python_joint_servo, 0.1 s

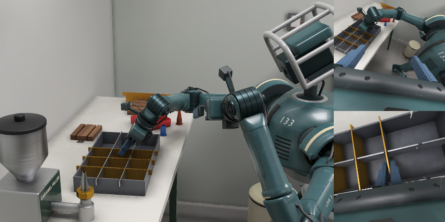R joints 79 41 -69 103 -130 94 70, 573 -209 42, 55 -16 -82, -28 -96 0, 8. L joints 71 48 -17 111 -54 88 -17, 349 146 294, 1 -90 -44, -100 1 -5, 110. Torso joints 265. Base. Camera 674 1238 713, -16 -93 -34, -99 17 1
right.servo_j([1.374, 0.709, -1.212, 1.791, -2.266, 1.641, 1.226])
right.gripper.move(0.008)
left.servo_j([1.235, 0.840, -0.295, 1.945, -0.936, 1.543, -0.302])
left.gripper.move(0.110)
torso.move(0.265)
base.move(0.000, 0.000, 0.000)

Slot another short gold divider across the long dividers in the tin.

right.servo_j([1.374, 0.708, -1.210, 1.786, -2.261, 1.642, 1.223])
right.gripper.move(0.022)
